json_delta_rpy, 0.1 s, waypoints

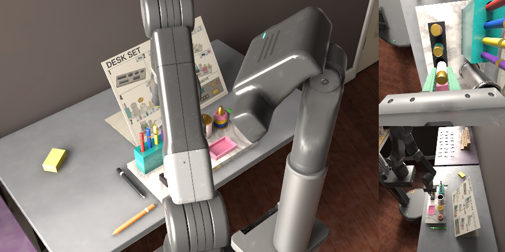R 405 -252 900, 0 -1 -100, 100 0 0, 21. Base. Camera -417 381 1926, 59 -45 -67, -62 -78 -2

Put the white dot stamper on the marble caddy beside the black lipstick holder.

{"arm": {"position": {"x": -4.4, "y": 1.4, "z": -10.2}, "rotation": {"roll": 0.3, "pitch": -0.2, "yaw": 0.0}, "grip": 0.00}, "base": {"forward": 0.2, "left": 0.2, "turn_left": 0.0}}
